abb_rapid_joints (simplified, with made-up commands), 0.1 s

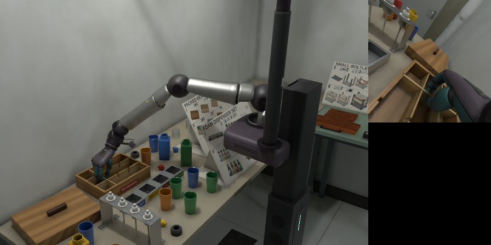R joints -29 86 2 43 -123 -45 75, 584 443 56, 1 11 -99, -6 99 11, 5, tips 16 36 124, 24 57 125, 7 56 125, -10 43 56, -22 40 53. Torso joints 879. Base. Camera -637 1313 1026, 59 -69 -43, -76 -65 0
MoveAbsJ [-28.9,85.5,1.7,43.3,-123.1,-44.7,75.3], v10, fine, tool0;
g_MoveTo 5.3;
Set_thumb [15.8,36.1,124.0];
Set_index [24.2,56.8,125.2];
Set_middle [7.2,56.0,125.1];
Set_ring [-9.9,43.2,56.1];
Set_little [-21.6,39.7,52.7];
Set_torso [878.5];
Set_base [0.0,0.0,0.0];

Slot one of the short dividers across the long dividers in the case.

MoveAbsJ [-28.9,85.7,1.6,43.1,-123.2,-44.8,75.4], v10, fine, tool0;
g_MoveTo 10.3;
Set_thumb [15.9,34.2,124.1];
Set_index [24.1,59.4,125.3];
Set_middle [7.2,60.0,125.1];
Set_ring [-9.9,41.2,58.1];
Set_little [-20.6,39.7,54.7];
Set_base [-0.2,0.0,0.0];
